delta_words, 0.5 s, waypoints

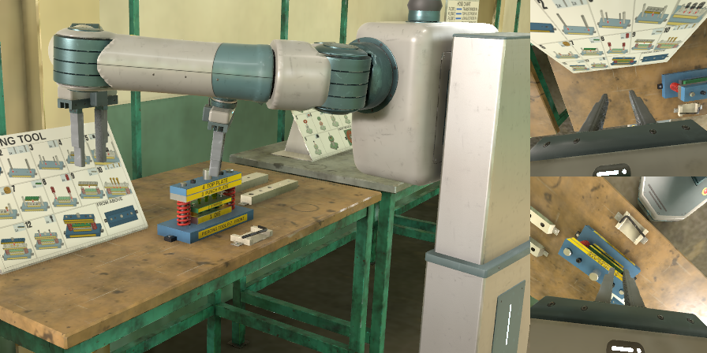R -113 407 1671, -12 99 11, -8 10 -99, 20. L -378 349 1503, 0 100 0, 58 0 81, 49. Base. Camera 579, 1 24 97, 100 -3 0

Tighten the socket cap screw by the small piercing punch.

R right 29 down 12 near 11 tipaway 11 ccw 55 tipright 5 L right 0 cw 1 B500500500
